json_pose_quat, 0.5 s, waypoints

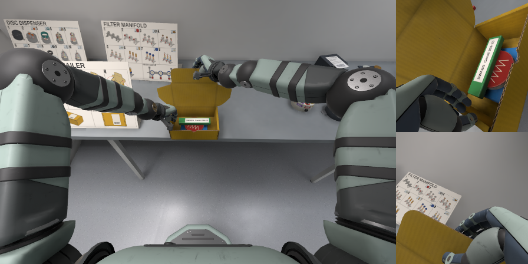R 693 9 1061, 34 54 -77, 92 -1 40, 31, tips 12 18 104, 18 61 105, 3 61 105, -11 62 102. L 584 114 887, 2 0 -100, -90 44 -2, 11, tips 13 -29 104, 18 -52 105, 3 -53 105, -11 -52 102. Base. Head 0 55. Camera 127 -1 1466, 57 0 -82, 0 -100 0
{"right": {"position": [0.693, 0.009, 1.061], "rotation": [0.057, -0.627, -0.701, -0.335], "gripper": 0.031, "thumb": [0.012, 0.018, 0.104], "index": [0.018, 0.061, 0.105], "middle": [0.003, 0.061, 0.105], "ring": [-0.011, 0.062, 0.102]}, "left": {"position": [0.584, 0.114, 0.887], "rotation": [0.009, -0.530, 0.848, -0.008], "gripper": 0.011, "thumb": [0.013, -0.029, 0.104], "index": [0.018, -0.052, 0.105], "middle": [0.003, -0.053, 0.105], "ring": [-0.011, -0.052, 0.102]}, "base": [0.000, 0.000, 0.000], "head": [0.000, 0.960]}

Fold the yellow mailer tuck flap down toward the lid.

{"right": {"position": [0.694, 0.011, 1.061], "gripper": 0.027, "thumb": [0.012, 0.021, 0.104], "index": [0.018, 0.059, 0.105], "middle": [0.003, 0.058, 0.105], "ring": [-0.011, 0.058, 0.102]}, "left": {"position": [0.582, 0.116, 0.883], "rotation": [0.006, -0.531, 0.847, -0.005], "gripper": 0.024, "thumb": [0.012, -0.018, 0.106], "index": [0.018, -0.053, 0.105], "middle": [0.003, -0.057, 0.107]}, "head": [0.000, 0.958]}
